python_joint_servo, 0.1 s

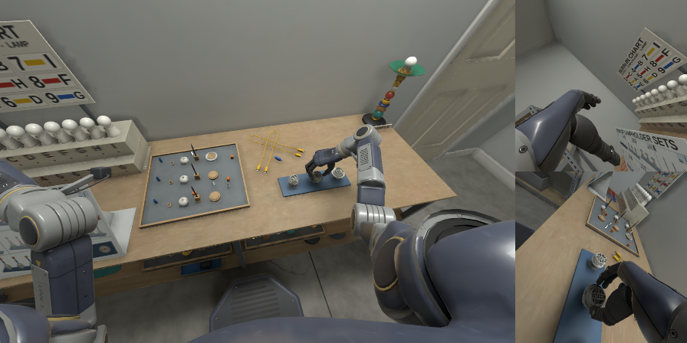R joints 41 43 -19 51 50 -99 -98, 508 -354 73, 1 2 -100, 26 97 2, 43, tips 15 18 124, 24 76 125, 7 76 125, -10 40 66, -21 39 59. L joints 82 28 -73 134 -39 -82 34, 398 457 392, 34 71 -62, -45 -46 -77, 96, tips 15 12 123, 21 -106 124, 4 -106 125, -13 -107 122, -28 -104 102. Torso joints 609. Base. Head -11 53. Camera 105 -14 711, 58 -11 -81, -18 -98 0
right.servo_j([0.713, 0.755, -0.324, 0.885, 0.876, -1.726, -1.710])
right.gripper.move(0.043)
right.move_thumb(0.015, 0.018, 0.124)
right.move_index(0.024, 0.076, 0.125)
right.move_middle(0.007, 0.076, 0.125)
right.move_ring(-0.010, 0.040, 0.066)
right.move_little(-0.021, 0.039, 0.059)
left.servo_j([1.427, 0.487, -1.266, 2.345, -0.683, -1.436, 0.585])
left.gripper.move(0.096)
left.move_thumb(0.015, 0.012, 0.123)
left.move_index(0.021, -0.106, 0.124)
left.move_middle(0.004, -0.106, 0.125)
left.move_ring(-0.013, -0.107, 0.122)
left.move_little(-0.028, -0.104, 0.102)
torso.move(0.609)
base.move(0.000, 0.000, 0.000)
head.move(-0.186, 0.934)

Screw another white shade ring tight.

right.servo_j([0.686, 0.829, -0.358, 0.747, 0.889, -1.766, -1.878])
right.move_index(0.024, 0.075, 0.125)
right.move_middle(0.006, 0.076, 0.126)
right.move_ring(-0.010, 0.040, 0.067)
left.servo_j([1.429, 0.486, -1.266, 2.348, -0.683, -1.436, 0.583])
head.move(-0.187, 0.934)
